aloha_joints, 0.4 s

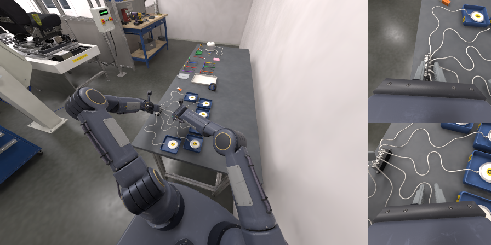R joints -41 89 23 40 117 -43 41, 556 347 43, 47 34 -82, 59 -81 0, 24. L joints 62 38 30 91 133 -8 2, 545 540 59, 66 13 -74, 19 -98 0, 22. Torso joints 540. Camera 42 40 699, 57 31 -76, 47 -88 0
[1.075, 0.671, 0.524, 1.585, 2.318, -0.146, 0.030, 0.20, -0.707, 1.555, 0.409, 0.696, 2.035, -0.744, 0.713, 0.22, 0.540]

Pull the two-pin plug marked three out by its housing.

[1.037, 0.715, 0.464, 1.569, 2.296, -0.101, 0.052, 0.20, -0.704, 1.598, 0.406, 0.666, 2.025, -0.725, 0.712, 0.22, 0.540]
